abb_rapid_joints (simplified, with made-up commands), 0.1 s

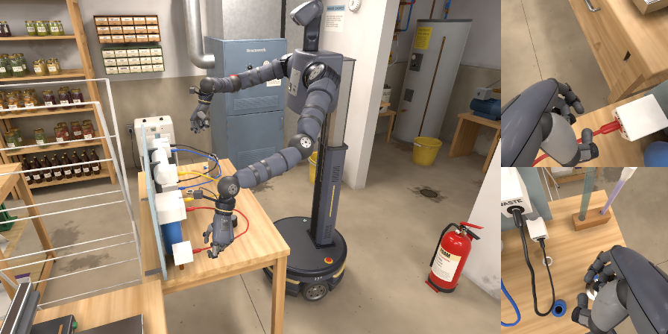R joints 70 18 -70 86 59 -88 105, 572 17 272, -22 51 -83, 73 -48 -48, 8, tips 18 30 106, 18 64 108, 6 43 74, -10 41 66, -21 40 60. L joints 36 42 -18 43 30 -59 96, 600 607 78, 45 -28 -85, 14 -92 37, 13, tips 17 -27 106, 17 -67 108, 7 -43 74, -10 -41 65, -22 -39 59. Torso joints 791. Base. Camera 595 1388 766, -16 -88 -45, -98 19 -1
T_ROB_R: MoveAbsJ [69.7,17.5,-70.1,86.3,58.6,-88.3,105.3], v10, fine, tool0;
T_ROB_R: g_MoveTo 8.1;
T_ROB_R: Set_thumb [17.6,30.3,106.1];
T_ROB_R: Set_index [17.7,63.7,107.6];
T_ROB_R: Set_middle [6.2,43.1,74.0];
T_ROB_R: Set_ring [-9.7,40.5,66.1];
T_ROB_R: Set_little [-21.1,39.6,59.6];
T_ROB_L: MoveAbsJ [36.4,42.2,-17.7,42.7,30.3,-58.7,95.7], v10, fine, tool0;
T_ROB_L: g_MoveTo 13.0;
T_ROB_L: Set_thumb [17.3,-27.1,106.1];
T_ROB_L: Set_index [17.2,-66.7,107.9];
T_ROB_L: Set_middle [6.6,-43.4,74.3];
T_ROB_L: Set_ring [-9.6,-40.8,65.3];
T_ROB_L: Set_little [-21.6,-39.3,58.9];
Set_torso [791.0];
Set_base [0.0,0.0,0.0];

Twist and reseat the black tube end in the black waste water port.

T_ROB_R: MoveAbsJ [69.3,13.8,-67.1,78.5,58.2,-88.9,115.2], v400, fine, tool0;
T_ROB_R: g_MoveTo 8.2;
T_ROB_R: Set_thumb [17.5,30.3,106.1];
T_ROB_R: Set_index [17.6,63.3,107.6];
T_ROB_R: Set_middle [6.6,43.5,73.5];
T_ROB_R: Set_ring [-9.8,40.7,65.3];
T_ROB_R: Set_little [-20.9,39.6,59.7];
T_ROB_L: MoveAbsJ [33.6,47.0,-16.4,47.2,34.3,-62.1,93.3], v300, fine, tool0;
T_ROB_L: g_MoveTo 12.7;
T_ROB_L: Set_thumb [17.3,-27.4,106.0];
T_ROB_L: Set_index [17.1,-67.0,107.8];
T_ROB_L: Set_middle [6.5,-43.5,74.5];
T_ROB_L: Set_ring [-9.7,-40.3,65.6];
T_ROB_L: Set_little [-21.3,-39.3,58.5];
